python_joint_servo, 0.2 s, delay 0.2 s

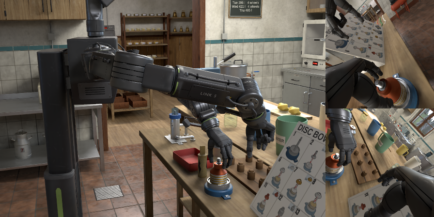R joints 99 76 -112 81 125 -52 -56, 516 -440 201, 0 0 -100, 70 71 0, 65, tips 13 0 105, 20 78 106, 5 78 105, -8 34 55, -18 32 50. L joints 65 -16 -90 61 50 -49 25, 453 -277 101, 0 -2 -100, -50 86 -2, 51, tips 13 -7 105, 20 -71 105, 5 -71 106, -9 -34 55, -18 -33 49. Torso joints 841. Base. Camera 157 -1349 546, 10 97 -23, 99 -11 -2
right.servo_j([1.722, 1.334, -1.959, 1.407, 2.183, -0.901, -0.980])
right.gripper.move(0.065)
right.move_thumb(0.013, 0.000, 0.105)
right.move_index(0.020, 0.078, 0.106)
right.move_middle(0.005, 0.078, 0.105)
right.move_ring(-0.008, 0.034, 0.055)
right.move_little(-0.018, 0.032, 0.050)
left.servo_j([1.131, -0.282, -1.577, 1.069, 0.881, -0.850, 0.443])
left.gripper.move(0.051)
left.move_thumb(0.013, -0.007, 0.105)
left.move_index(0.020, -0.071, 0.105)
left.move_middle(0.005, -0.071, 0.106)
left.move_ring(-0.009, -0.034, 0.055)
left.move_little(-0.018, -0.033, 0.049)
torso.move(0.841)
base.move(0.000, 0.000, 0.000)

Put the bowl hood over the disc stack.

right.servo_j([1.723, 1.333, -1.959, 1.408, 2.181, -0.901, -0.978])
right.move_index(0.020, 0.078, 0.105)
right.move_ring(-0.009, 0.034, 0.056)
right.move_little(-0.018, 0.033, 0.049)
left.servo_j([1.212, -0.150, -1.479, 1.121, 1.151, -0.897, 0.066])
left.gripper.move(0.052)
left.move_thumb(0.013, -0.008, 0.105)
